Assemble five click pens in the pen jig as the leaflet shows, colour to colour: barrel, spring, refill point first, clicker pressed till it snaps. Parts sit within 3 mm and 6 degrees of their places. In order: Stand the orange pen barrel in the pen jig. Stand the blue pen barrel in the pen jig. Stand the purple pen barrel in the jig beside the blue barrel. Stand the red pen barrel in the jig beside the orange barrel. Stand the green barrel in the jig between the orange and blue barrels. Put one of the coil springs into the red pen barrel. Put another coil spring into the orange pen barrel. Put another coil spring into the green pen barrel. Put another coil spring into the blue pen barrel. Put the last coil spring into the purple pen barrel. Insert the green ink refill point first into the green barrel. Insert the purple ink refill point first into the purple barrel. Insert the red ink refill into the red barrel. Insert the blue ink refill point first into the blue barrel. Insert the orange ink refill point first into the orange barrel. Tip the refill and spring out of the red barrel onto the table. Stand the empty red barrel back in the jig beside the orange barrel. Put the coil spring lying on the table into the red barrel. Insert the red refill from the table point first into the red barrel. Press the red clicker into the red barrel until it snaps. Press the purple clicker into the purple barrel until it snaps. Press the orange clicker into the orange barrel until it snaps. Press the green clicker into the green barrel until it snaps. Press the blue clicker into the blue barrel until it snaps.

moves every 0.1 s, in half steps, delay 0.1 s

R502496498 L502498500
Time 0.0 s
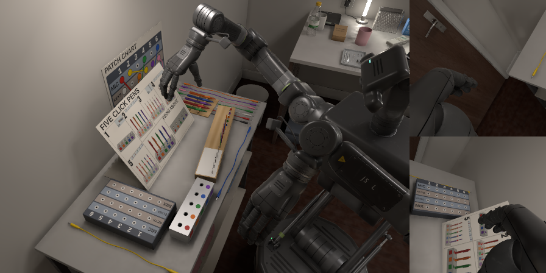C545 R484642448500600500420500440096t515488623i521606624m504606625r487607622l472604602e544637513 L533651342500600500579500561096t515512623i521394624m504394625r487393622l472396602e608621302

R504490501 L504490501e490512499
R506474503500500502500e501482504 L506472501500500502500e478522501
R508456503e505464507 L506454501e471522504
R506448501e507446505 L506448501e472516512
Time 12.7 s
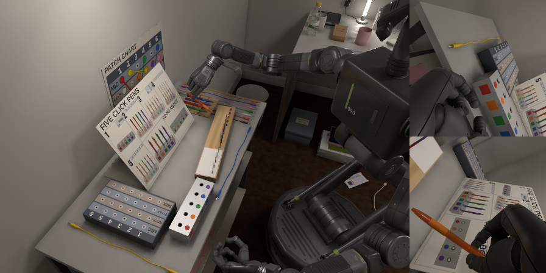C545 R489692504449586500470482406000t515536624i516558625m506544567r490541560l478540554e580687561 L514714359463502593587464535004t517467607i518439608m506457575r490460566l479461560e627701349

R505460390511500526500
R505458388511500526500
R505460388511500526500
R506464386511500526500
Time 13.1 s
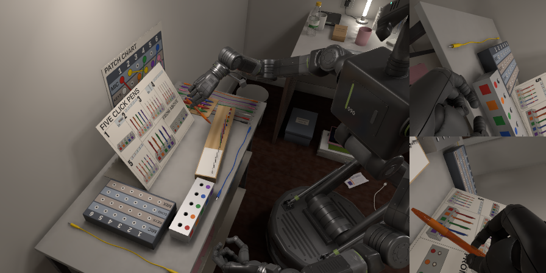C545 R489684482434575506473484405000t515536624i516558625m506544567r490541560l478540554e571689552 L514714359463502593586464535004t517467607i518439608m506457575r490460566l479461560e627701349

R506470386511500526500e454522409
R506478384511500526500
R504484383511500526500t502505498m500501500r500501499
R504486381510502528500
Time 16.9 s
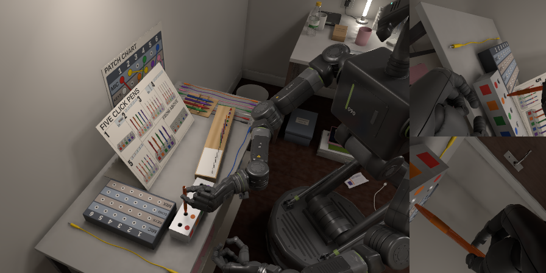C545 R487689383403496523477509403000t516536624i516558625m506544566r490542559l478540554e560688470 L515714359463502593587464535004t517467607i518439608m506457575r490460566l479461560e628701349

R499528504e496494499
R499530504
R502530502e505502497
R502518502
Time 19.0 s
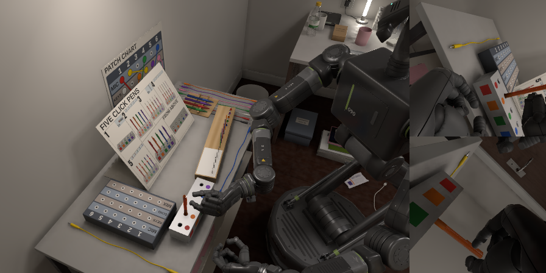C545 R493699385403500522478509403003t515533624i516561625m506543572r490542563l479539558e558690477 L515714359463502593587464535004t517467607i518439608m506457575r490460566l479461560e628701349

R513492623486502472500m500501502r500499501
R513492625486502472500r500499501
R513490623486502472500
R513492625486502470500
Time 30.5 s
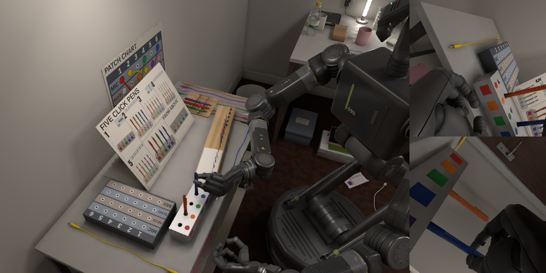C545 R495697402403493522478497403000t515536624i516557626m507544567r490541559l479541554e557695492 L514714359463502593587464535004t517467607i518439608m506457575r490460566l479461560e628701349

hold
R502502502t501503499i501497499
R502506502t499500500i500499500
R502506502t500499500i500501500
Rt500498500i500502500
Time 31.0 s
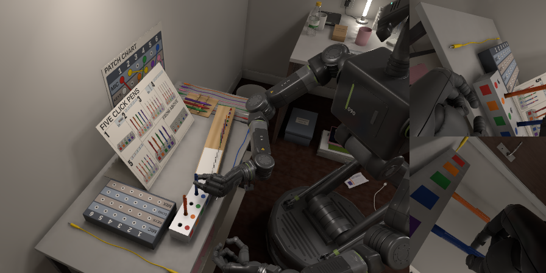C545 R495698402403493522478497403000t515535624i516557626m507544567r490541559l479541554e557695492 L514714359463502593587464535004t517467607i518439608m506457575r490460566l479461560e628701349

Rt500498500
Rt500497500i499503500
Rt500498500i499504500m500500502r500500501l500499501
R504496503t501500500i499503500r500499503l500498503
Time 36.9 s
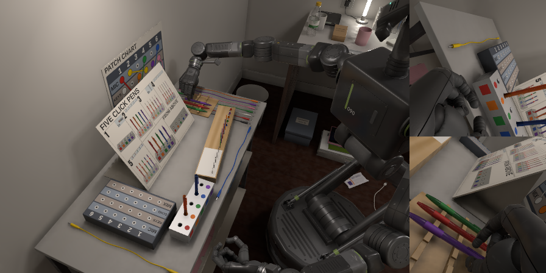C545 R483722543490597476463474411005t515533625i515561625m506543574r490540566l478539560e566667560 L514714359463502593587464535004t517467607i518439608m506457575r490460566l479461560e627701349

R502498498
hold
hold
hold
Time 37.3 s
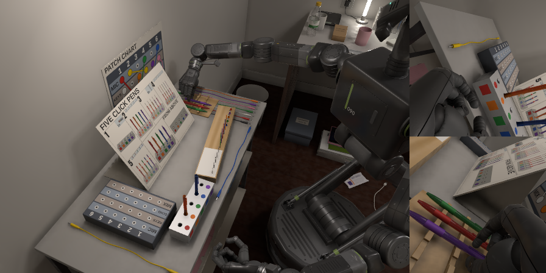C545 R483723543490597476463474411005t515533625i515561625m506543574r490540566l478539560e566668559 L514714359463502593586464535004t517467607i518439608m506457575r490460566l479461560e628701349

hold
Rt500502500
Rt500506500i500496501
hold
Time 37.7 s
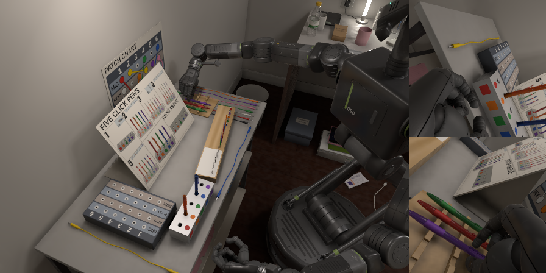C545 R483723543490597476463474411004t515533625i515561625m506543574r490540566l478539560e566668559 L514714359463502593586464535004t517467607i518439608m506457575r490460566l479461560e628701349

Rt500506500i501494500
Rt501502499i501496499
Rt501506497i501492497m500500499r500500499l500500499
R502484498t501507497m500500497r500500497l501500497
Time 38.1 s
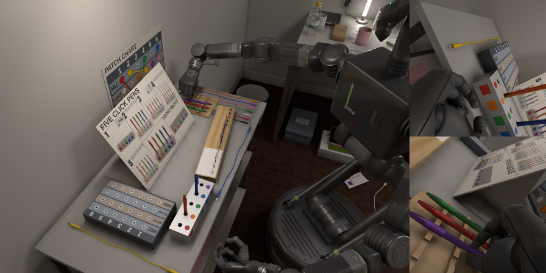C545 R483723543490597476463474411000t515537625i516559626m506543574r490540566l478539560e566668559 L514714359463502593586464535004t517467607i518439608m506457575r490460566l479461560e627701349

R502470498t501508498
R504460499500502502500m500500497r500500497l501500497
R504456499501502504500m500500497r500500497
R504440499505502511500
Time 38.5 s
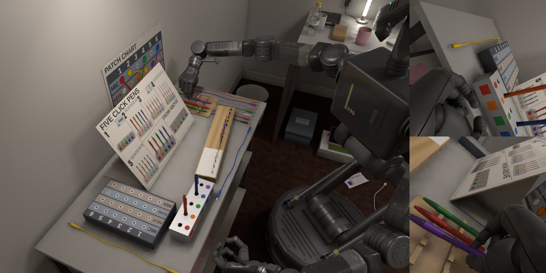C545 R483719543490597476463474411000t515537625i516558626m506544571r490540563l479539557e567666561 L514714359463502593587464535004t517467607i518439608m506457575r490460566l479461560e627701349

R505424495509500519500t500507498i501493498m500500497r500501498l500501498
R509410475512500528500
R515412448515502534500
R520426416515502534500t501507498m500500498r499501499l500501499
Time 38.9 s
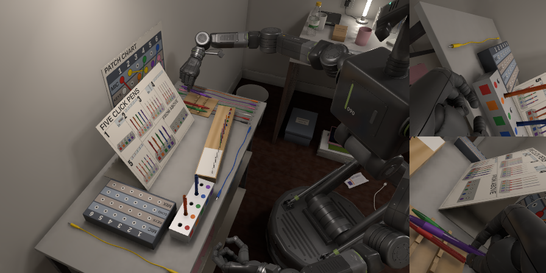C545 R483708542481596481465475410000t515537625i516558626m506544568r491541560l479540555e575659569 L514714359463502593587464535004t517467607i518439608m506457575r490460566l479461560e627701349

R523444394515502534500
R522456382513500534500
R523460380513500534500
R523462380514500532500
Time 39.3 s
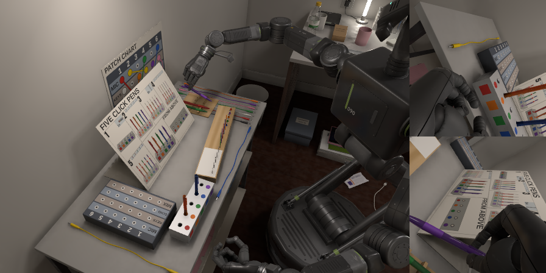C545 R485693523456590493469478407000t515537625i516558626m506544566r490542559l478541553e584652576 L514714359463502593587464535004t517467607i518439608m506457575r490460566l479461560e627701349

R523460380514500532500
R521460380513502534500e470514482
R520462384513502534500
R520464384515502534500
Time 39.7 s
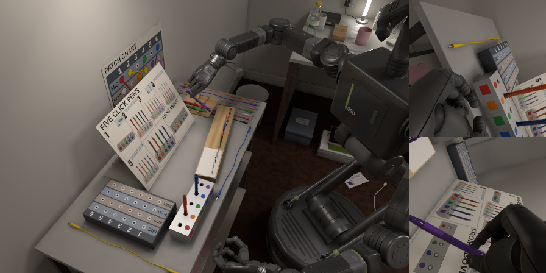C545 R488686500438578502473482405000t515537625i516558626m506544566r490542559l478541553e581654574 L514714359463502593586464535004t517467607i518439608m506457575r490460566l479461560e627701349

R520470384515502534500
R518476381515502534500
R519482379515502534500
R519492379515502534500
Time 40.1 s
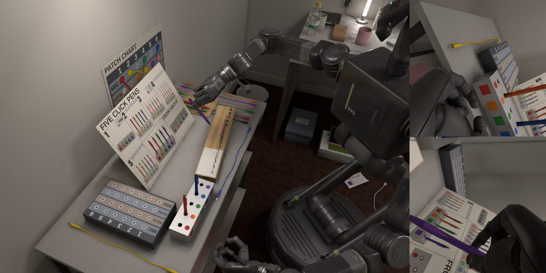C545 R491680477422562510477486404000t515537625i516558626m506544566r490542559l478541553e569662564 L514714359463502593586464535004t517467607i518439608m506457575r490460566l479461560e627701349

R519500379515502534500e437558397
R519504379513502534500e445556387
R519504379513502534500e454552383
R521508380515502534500
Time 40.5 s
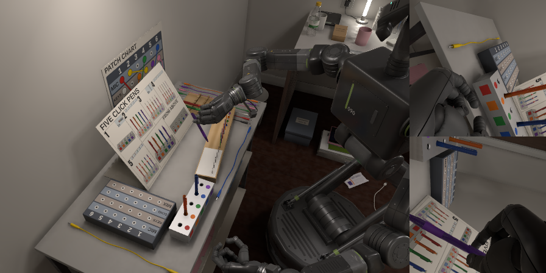C545 R494679456411544516478490403000t515537625i516558626m506544566r490542559l478541553e556673544 L514714359463502593586464535004t517467607i518439608m506457575r490460566l479461560e627701349

R521506380515502534500
R521506380515500534500
R518508385516500532500
R516512399512500528500e498518399
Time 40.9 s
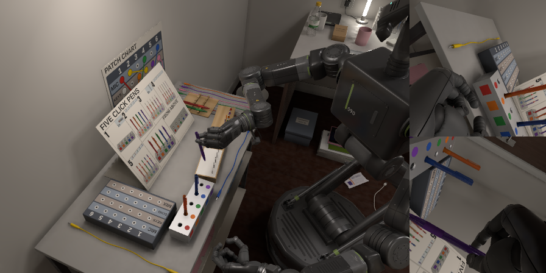C545 R497680429404518521478496403000t515537625i516558626m506544566r490542559l478541553e550683519 L514714359463502593586464535004t517467607i518439608m506457575r490460566l479461560e628701349

R513518419509500521500e501512419
R508524453506500515500
R505528480
R500518498
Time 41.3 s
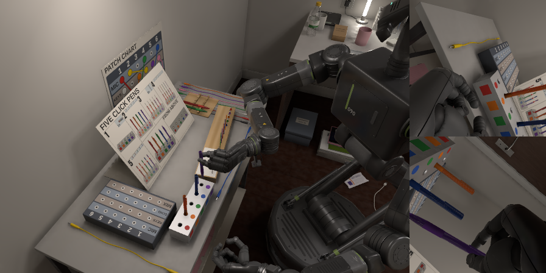C545 R499683412403501522478500403000t515537625i516558626m506544566r490542559l478541553e550686502 L514714359463502593587464535004t517467607i518439608m506457575r490460566l479461560e628701349

R500506502
hold
hold
R502498502
hold
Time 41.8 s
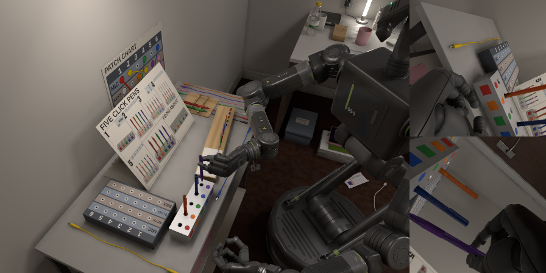C545 R499686411402500522478500402000t515537625i516558626m506544566r490542559l478541553e551687502 L514714359463502593587464535004t517467607i518439608m506457575r490460566l479461560e628701349

hold
R501498504
hold
R501498504
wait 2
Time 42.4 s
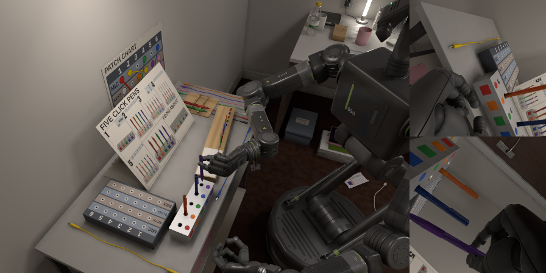C545 R499686412402500522478500402000t515537625i516558626m506544566r490542559l478541553e551688502 L514714359463502593587464535004t517467607i518439608m506457575r490460566l479461560e628701349

hold
R502506502495500503500
R502514502491500507500
R504518501
R502518500495500503500
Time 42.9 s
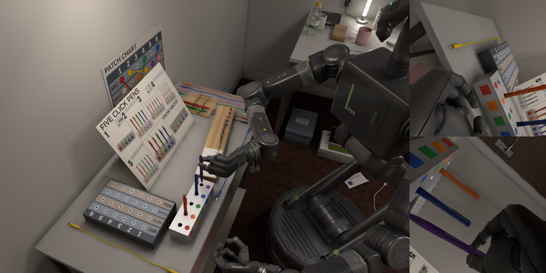C545 R499687412402499522478497402000t515537625i516558626m506544566r490542559l478541553e552689503 L514714359463502593587464535004t517467607i518439608m506457575r490460566l479461560e628701349

R502524502
R502530502
R502532502
R502532502
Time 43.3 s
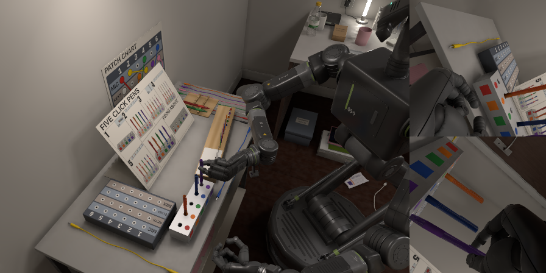C545 R499692412403498522478495403000t515537625i516558626m506544566r490542559l478541553e554692503 L514714359463502593587464535004t517467607i518439608m506457575r490460566l479461560e628701349

R500518502t502508498
R502506502
hold
hold
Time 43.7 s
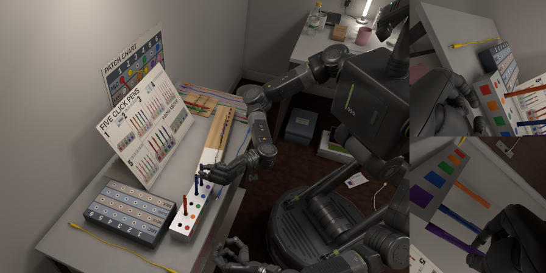C545 R499697412402498522478495403000t515537625i516558626m506544566r490542559l478541553e555694502 L514714359463502593587464535004t517467607i518439608m506457575r490460566l479461560e628701349

hold
R500502502t501504499i501497499
R500506502t499500500i500499500
Rt500499500i500501500
Rt500498500i499501500
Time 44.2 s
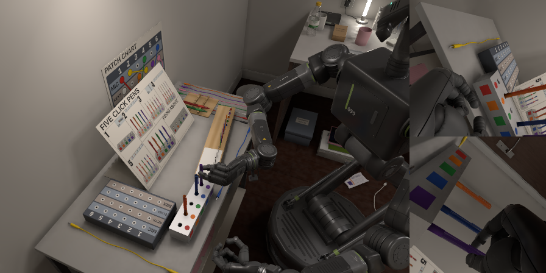C545 R499697412402498522478495403000t515537625i516559626m506544566r490542559l478541553e555694503 L514714359463502593587464535004t517467607i518439608m506457575r490460566l479461560e628701349

Rt500498500i499502500
R502498502t500497500i499503500
Rt500497500m500500501
R504498501i500501500m500500502r500499503l500499502
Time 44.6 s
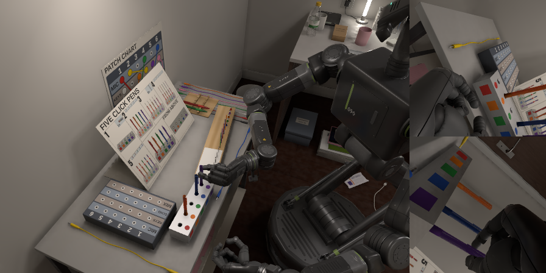C545 R499698412402498522478495403003t515534625i515560626m506544566r490542559l478541553e555694503 L514714359463502593587464535004t517467607i518439608m506457575r490460566l479461560e628701349

R520498499t500500499m500501504r500498503l500499504
R538496501498500498500m500501504r500498504l500499504e502504498
R539496527495500491500m500501503r500499503l501499503e501502524
R524492560492498483500m500500502l501499502e500496559
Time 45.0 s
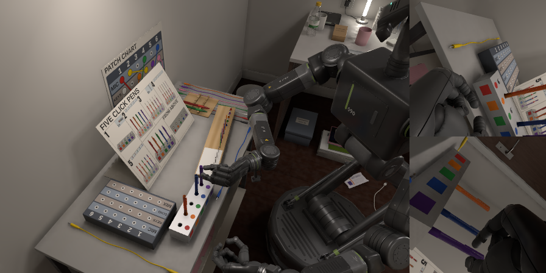C545 R502698411402498522478495403005t515532625i515562626m506544569r490540562l478540556e556695502 L514714359463502593587464535004t517467607i518439608m506457575r490460566l479461560e628701349

R511492594488498472500i500500499m500500502r500500502e501488595
R505492614485498466500r500501501l500500501e504478616
R503492624485498464500r500501501e511468627
R503492624485498464500m500499501e519458630
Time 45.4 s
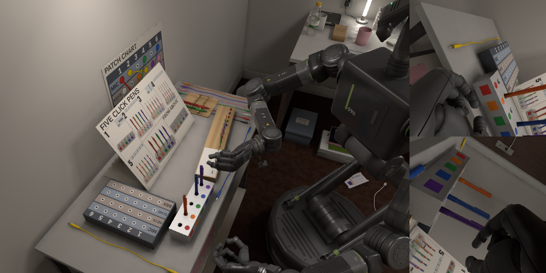C545 R506698427403516520478491403005t515533624i516561625m506545572r490540565l479539559e556693519 L514714359463502593587464535004t517467607i518439608m506457575r490460566l479461560e628701349

R503492624485498464500e526444633
R504492622485498464500m500499501
R502490621485498464500
R501492623485498462500
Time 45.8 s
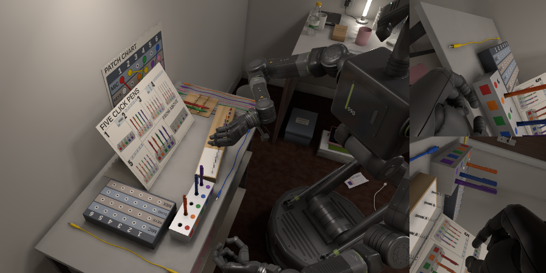C545 R507697448409538516478487403005t515533624i516561625m506544573r490540566l478539559e561683545 L514714359463502593587464535004t517467607i518439608m506457575r490460566l479461560e627701349

R501494623485498462500
R499494623485498462500
R496496621485498464500
R488500615485498464500
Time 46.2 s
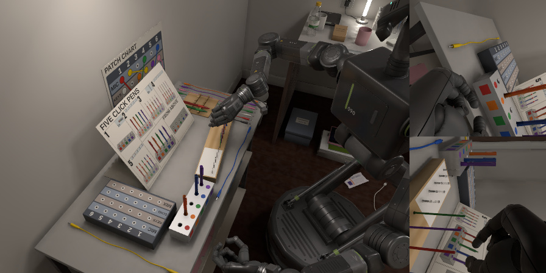C545 R508697475424564508475482405005t515533624i516561625m506544574r490540566l478539559e575664568 L514714359463502593587464535004t517467607i518439608m506457575r490460566l479461560e627701349

R480504598486498468500
R477504580487498474500
R477508567489498476500
R473508565489498476500
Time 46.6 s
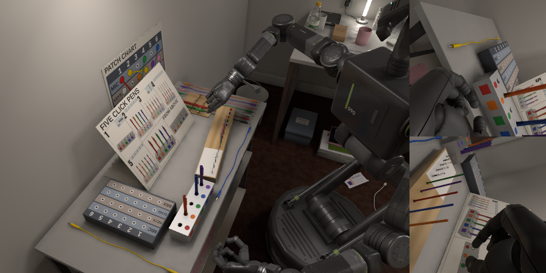C545 R505699495439579500473479406005t515533624i516561625m506544574r490540566l478539559e587650577 L514714359463502593587464535004t517467607i518439608m506457575r490460566l479461560e627701349

R471512561491498479500
R468512560491498479500
R465516564489498476500
R455518579488498472500
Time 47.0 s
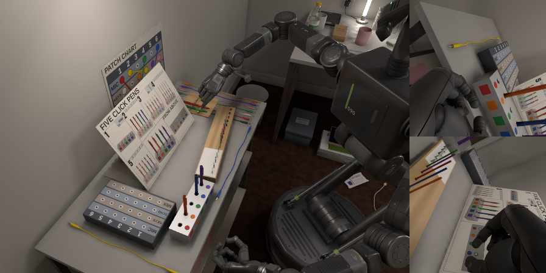C545 R500701506450586495470477407005t515533624i516561625m506544574r490540566l478539559e589649578 L514714359463502593587464535004t517467607i518439608m506457575r490460566l479461560e627701349

R447522592486498468500
R445522595485496466500
R447522592486496468500
R454520583488498472500e432540450
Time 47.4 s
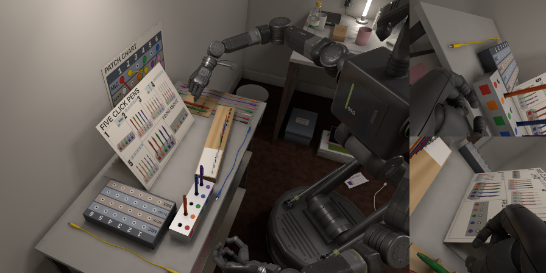C545 R490707525471594485467475409005t515533624i516561625m506544574r490540566l478539559e582655575 L514714359463503593586464535004t517467607i518439608m506457575r490460566l479461560e627701349

R462520570491500477500
R473520547494500483500
R485528522498500488500
R493522505
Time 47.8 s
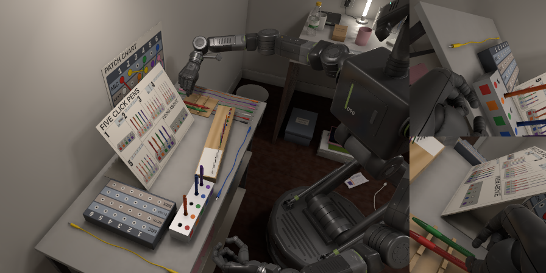C545 R482711538487596476464473411005t515533624i516561625m506544574r490540566l478539559e569662564 L514714359463502593586464535004t517467607i518439608m506457575r490460566l479461560e627701349

hold
R502500500
hold
hold
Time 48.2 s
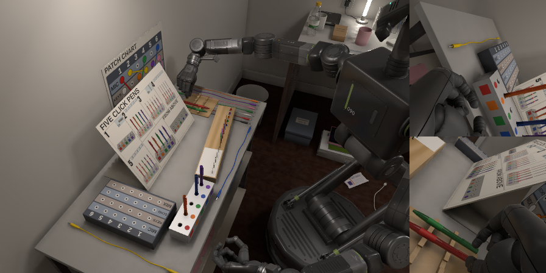C545 R481715539490597476463474411005t515533624i516561625m506544574r490540566l478539559e567664561 L514714359463502593586464535004t517467607i518439608m506457575r490460566l479461560e628701349

hold
hold
hold
R503496496
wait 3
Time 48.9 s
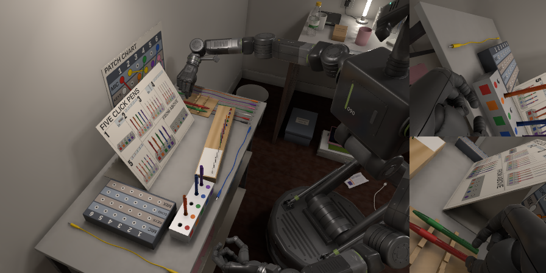C545 R481715539490597476463474411005t515533624i516561625m506544574r490540566l478539559e567664561 L514714359463502593586464535004t517467607i518439608m506457575r490460566l479461560e628701349

R503508496
R503520494
R501526490
R499526492
R499522492
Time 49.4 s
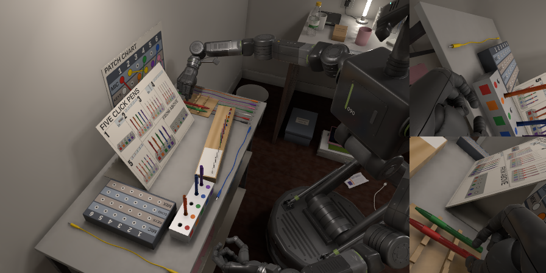C545 R481718538490597476463474411005t515533624i516561625m506544574r490540566l478539559e566665560 L514714359463502593586464535004t517467607i518439608m506457575r490460566l479461560e627701349

R501518494
R503510494
R502502498
hold
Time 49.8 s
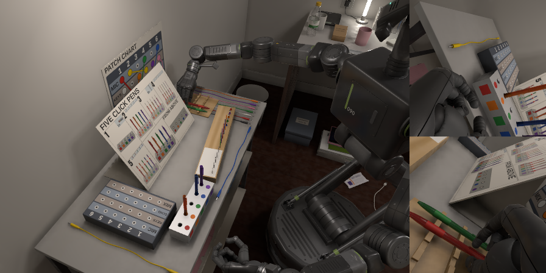C545 R481723537490597476463474411005t515533624i516561625m506544574r490540566l478539559e565667559 L514714359463502593586464535004t517467607i518439608m506457575r490460566l479461560e627701349

hold
R502496498
Rt500504500i500497500
R501498496
R501498496498498500500t500504500i500496500
Rt500499500i500496500
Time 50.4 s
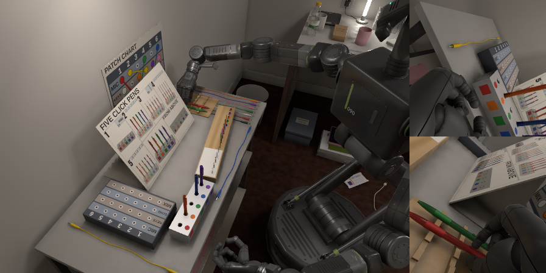C545 R481723537490597476463474411002t515535624i516560625m506544574r490540566l478539559e565667559 L514714359463502593586464535004t517467607i518439608m506457575r490460566l479461560e628701349

R502498498500500500500t500501500i500499500
Rt501506498i501496498m500500498r500500498l501500498
R504490501m500500497r500500497
R504476501t501507498i501495498m500500497r500500497l501500497
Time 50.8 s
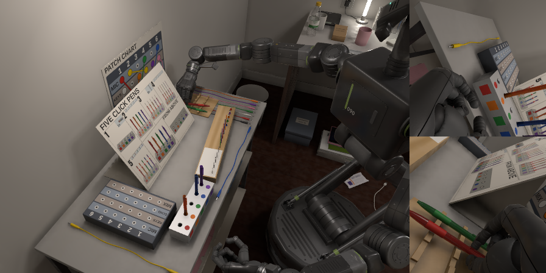C545 R480723536490597476463474411000t515535624i516558625m506544573r490540565l479539559e565668558 L514714359463502593586464535004t517467607i518439608m506457575r490460566l479461560e628701349

R502464498500500502500m500500497r500500497
R502458498502500502500t500505499m500500497r500500497l500500498
R504448499503500506500m500500497r500501498l500501498
R504432499505500511500
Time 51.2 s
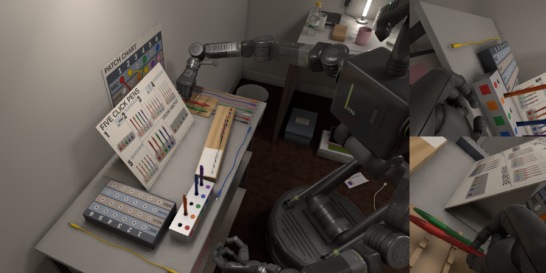C545 R480718536489597476463474411000t515537624i516558625m506544569r490540561l479539556e566666560 L514714359463502593587464535004t517467607i518439608m506457575r490460566l479461560e628701349

R506410497506500517500
R509392493509502521500m500500498r500501499l500501499
R515390476511502524500
R527400449512502528500
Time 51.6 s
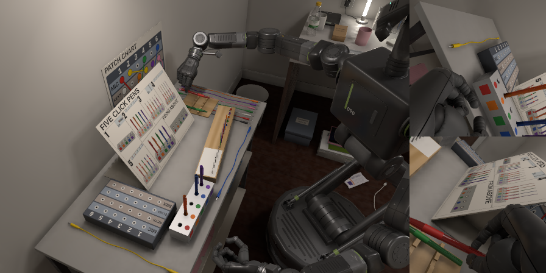C545 R481702536480596481466475410000t515537624i516557625m506544567r490541560l479540554e572659567 L514714359463502593587464535004t517467607i518439608m506457575r490460566l479461560e628701349

R539424423512500528500
R548450402512500528500
R553472392511500526500
R554482386509500523500
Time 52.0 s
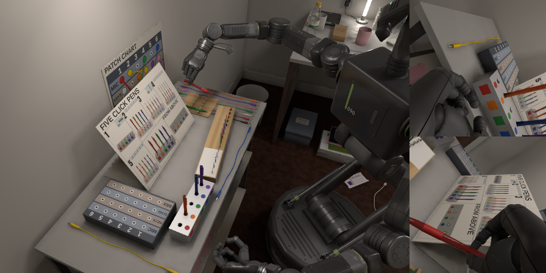C545 R486686523462592490469477408000t515537624i516557625m507544566r490542559l478541554e582652575 L514714359463502593587464535004t517467607i518439608m506457575r490460566l479461560e627701349

R556486385509500523500
R554486386509500523500
R556484385511500524500
R554484386511502524500e465514479
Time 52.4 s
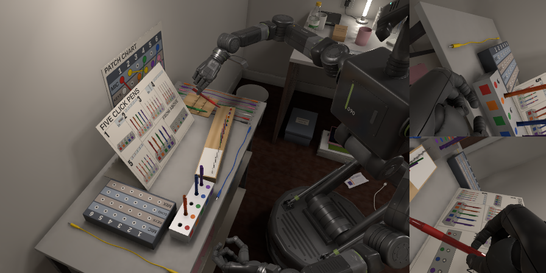C545 R496683501447585497472479406000t515537624i516557625m507544566r490542559l478541554e585651576 L514714359463502593587464535004t517467607i518439608m506457575r490460566l479461560e627701349

R554484386511502524500t501506498i500496499e452520469
R552484388509502523500e438528453
R552486386509500523500
R552484388511500526500
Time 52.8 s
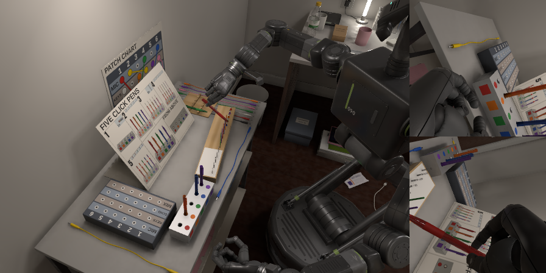C545 R505681479435576503475482405000t515537624i516558625m507544566r490542559l478541554e576655570 L514714359463502593587464535004t517467607i518439608m506457575r490460566l479461560e627701349

R552482388511502526500
R551484390511502524500
R550486386511502524500e417538370
R542488387511502526500e428532359
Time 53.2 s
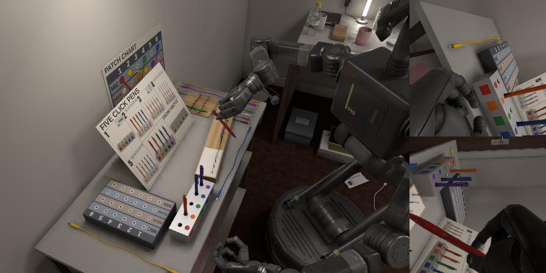C545 R515678457424564509477485404000t515538624i516558625m507544566r490542559l478541554e559664552 L514714359463502593586464535004t517467607i518439608m506457575r490460566l479461560e627701349

R528492383511502526500e439526352
R508500380513500526500e456522353
R486504381513500526500e472514367
R469510385511500526500e484508381
